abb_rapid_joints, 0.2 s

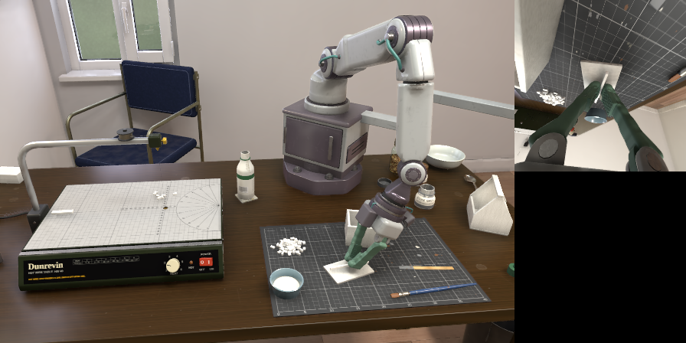R joints -50 64 103 117 -28 -28, 332 254 781, 32 -28 -91, 66 75 0, 2. Camera 965 473 1330, -71 -52 -47, -59 81 0
MoveAbsJ [-50.2,64.1,102.7,116.8,-28.4,-28.2], vmax, fine, tool0;
g_MoveTo 2.4;

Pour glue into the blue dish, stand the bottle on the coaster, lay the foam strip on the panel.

MoveAbsJ [-50.2,64.0,102.7,116.9,-28.4,-28.2], vmax, fine, tool0;
g_MoveTo 0.0;
